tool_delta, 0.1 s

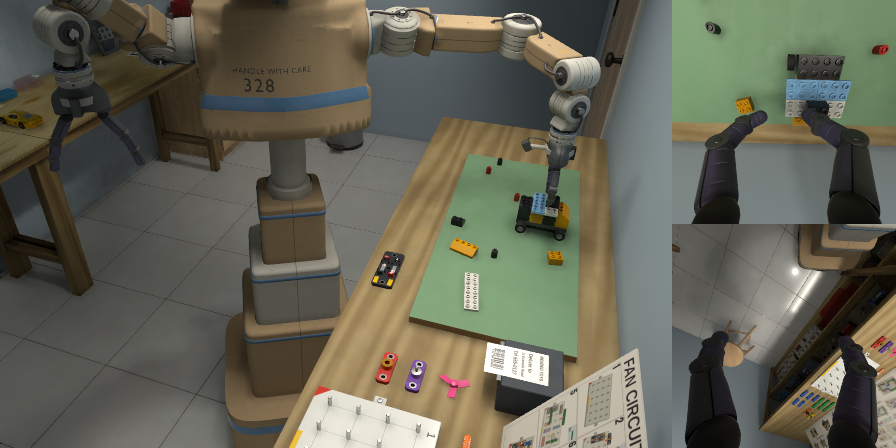R -433 488 909, 0 100 0, 99 0 16, 126, tips 0 -74 146, 0 74 147. L 533 738 1202, 2 100 -2, 29 1 96, 40, tips 0 29 146, 0 -28 146. Base. Camera 892, 0 57 82, 100 0 0

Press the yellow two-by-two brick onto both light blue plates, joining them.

R499500500 L494446508501498492499t500500500i500500501 B500500500
